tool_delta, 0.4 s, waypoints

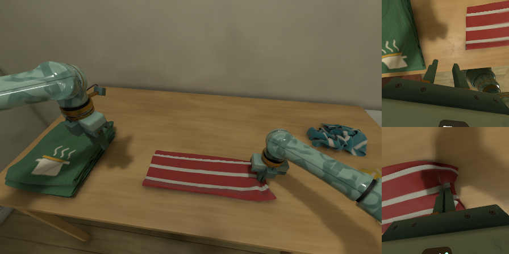R 268 591 314, 2 100 0, 99 -2 -15, 2. L -280 396 328, 0 100 0, 89 0 -46, 36. Base. Head 8 45. Camera 1408, 0 71 71, 100 0 0

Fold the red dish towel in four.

R501489452501500500499 L500500500 B500500500
